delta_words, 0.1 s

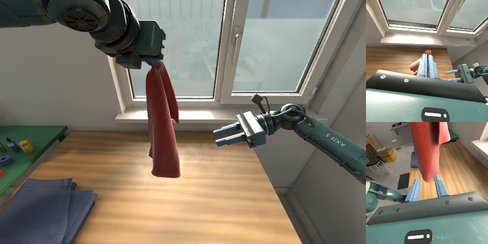R 112 321 381, -93 37 0, 0 0 100, 36. L -72 92 393, 22 54 82, 97 -1 -25, 3. Base. Head 0 34. Camera 1411, 0 57 82, 100 0 0

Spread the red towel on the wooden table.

R right 0 L right 0 tipaway 0 close 3 B500500500
